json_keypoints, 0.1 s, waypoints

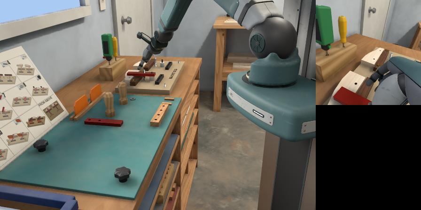R 272 -695 896, 50 -21 -84, -40 -92 -1, 31, tips 16 15 124, 15 78 126, 7 44 74. Base. Camera 569 675 1284, -24 -89 -39, -96 28 -3
{"arm": {"points": [211.7, -669.7, 997.3, 281.8, -671.1, 896.6, 261.5, -718.3, 896.3], "thumb": [15.5, 14.9, 124.3], "index": [15.1, 78.3, 125.7], "middle": [6.7, 44.0, 73.8]}, "base": [0.0, 0.0, 0.000]}

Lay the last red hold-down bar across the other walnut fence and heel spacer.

{"arm": {"points": [217.7, -645.4, 1027.3, 288.3, -647.2, 926.8, 267.4, -695.5, 926.7], "thumb": [15.5, 13.8, 124.3], "index": [15.1, 78.9, 125.6], "middle": [6.7, 44.0, 73.1]}, "base": [-0.1, -0.1, 0.000]}
